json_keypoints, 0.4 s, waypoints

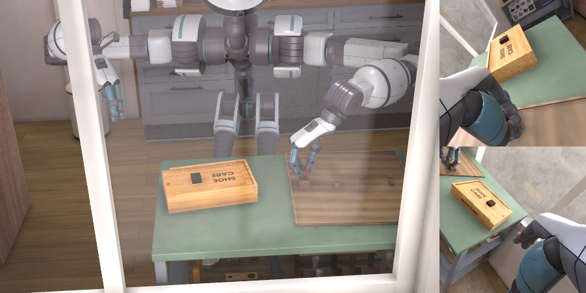R 601 -350 206, -1 0 -100, 82 57 -1, 119, tips 21 -14 152, 30 130 154, 6 130 155. L 675 270 52, 0 0 -100, -49 87 0, 1, tips 22 -45 152, 29 -61 153, 5 -73 155. Camera 2318 293 1002, -87 -15 -47, -15 99 -4
{"right": {"points": [602.3, -350.3, 325.7, 544.3, -389.9, 206.1, 658.1, -310.1, 205.3], "thumb": [21.3, -13.6, 151.9], "index": [29.9, 129.6, 153.6], "middle": [5.8, 130.3, 154.5]}, "left": {"points": [674.7, 270.4, 171.9, 669.7, 279.7, 51.9, 680.2, 261.2, 51.9], "thumb": [22.4, -45.3, 152.3], "index": [29.1, -61.1, 153.1], "middle": [5.1, -72.8, 154.7]}}

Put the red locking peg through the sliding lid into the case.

{"right": {"points": [602.4, -350.2, 325.7, 544.4, -389.8, 206.1, 658.2, -310.0, 205.3], "thumb": [21.2, -13.5, 151.9], "index": [30.0, 129.5, 153.6], "middle": [5.7, 130.2, 154.5]}, "left": {"points": [674.8, 269.8, 188.2, 670.1, 278.5, 68.2, 680.0, 261.1, 68.2], "thumb": [22.4, -57.9, 148.3], "index": [28.8, -56.8, 151.4], "middle": [6.1, -63.1, 150.7]}}
